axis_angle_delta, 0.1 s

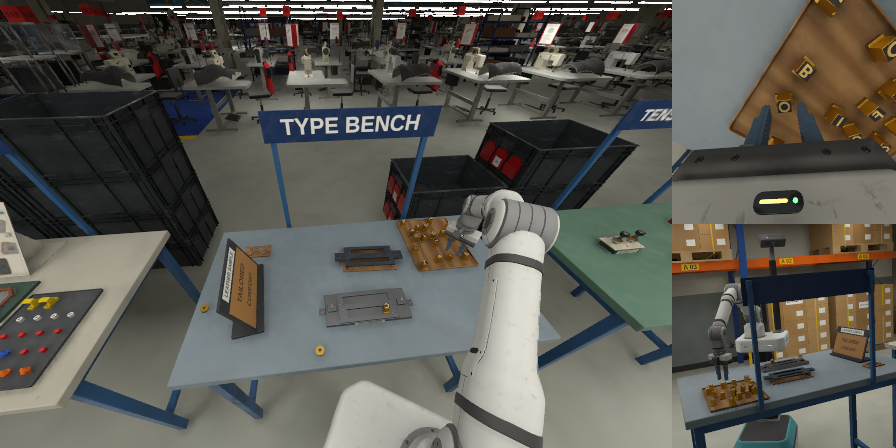R 747 -20 60, 0 0 -100, 34 94 0, 32. Base. Head 23 42. Camera 1 183 753, 68 29 -67, 39 -92 0

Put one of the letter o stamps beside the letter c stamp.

position: 0.0 0.0 -0.6; rotation: -0.25 -0.48 -0.84 0.1
